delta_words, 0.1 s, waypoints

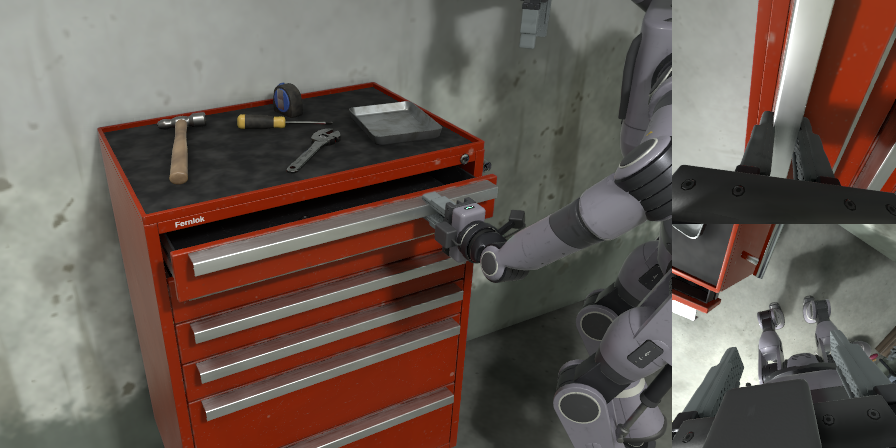R 385 324 1348, 0 100 0, 45 0 89, 94. L 163 564 1084, -44 -1 90, 0 100 1, 23. Camera 628, -1 48 88, 100 2 0

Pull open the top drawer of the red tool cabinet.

R right 0 L right 3 up 2 near 5 tipaway 0 close 23
